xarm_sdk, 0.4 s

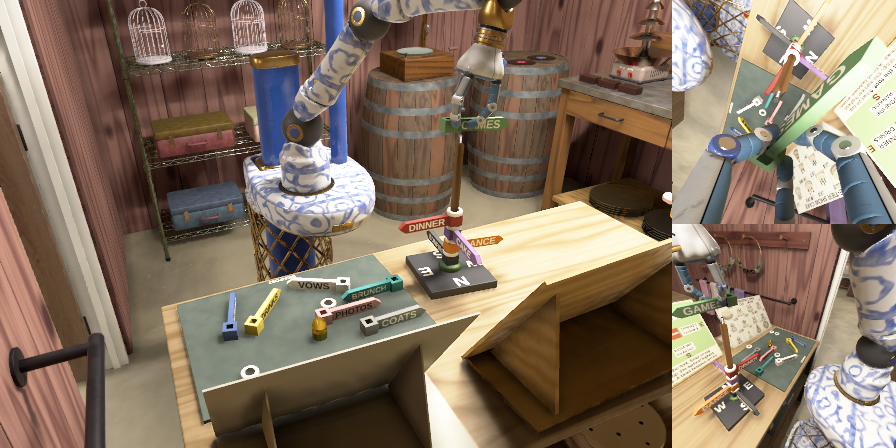R 482 210 402, -3 -26 -96, 100 -6 -1, 23, tips 0 -13 148, 11 11 146, -25 16 146. Base. Camera 1335 -412 731, -82 32 -48, 38 92 -4
arm.set_servo_cartesian([482.1, 210.2, 401.5, -179.1, 15.3, 87.0])
arm.set_gripper_position(135)
arm.move_thumb(0.0, -13.0, 148.0)
arm.move_index(11.1, 10.9, 146.4)
arm.move_middle(-24.7, 15.5, 146.1)
base.move(0.0, 0.0, 0.0)

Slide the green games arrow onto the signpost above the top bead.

arm.set_servo_cartesian([465.6, 253.3, 395.8, -178.9, 14.9, 86.7])
arm.set_gripper_position(47)
arm.move_thumb(0.0, 0.3, 141.6)
arm.move_index(9.5, 0.6, 143.7)
arm.move_middle(-21.5, 8.4, 144.2)
base.move(0.1, -0.1, 0.0)
